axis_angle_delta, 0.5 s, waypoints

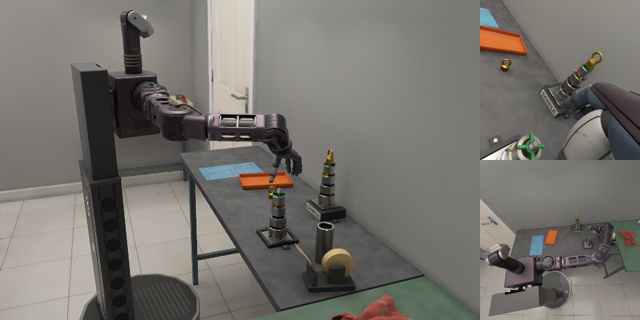R 329 -562 1020, -5 13 -99, 94 35 0, 81, tips 12 -11 103, 17 88 105, 3 89 105, -10 89 102, -23 84 88. Base. Camera -327 -1505 1478, 45 83 -34, 88 -48 1

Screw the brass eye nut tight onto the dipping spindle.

position: -0.1 -0.3 -0.1; rotation: 0.97 -0.24 -0.03 0.2; gripper: 8.0; thumb: 0.0 0.0 0.0; index: 0.0 0.2 0.0; middle: 0.0 0.1 0.0; ring: 0.0 0.1 0.0; little: 0.0 0.4 -0.2
base: -1.2 -4.5 1.2
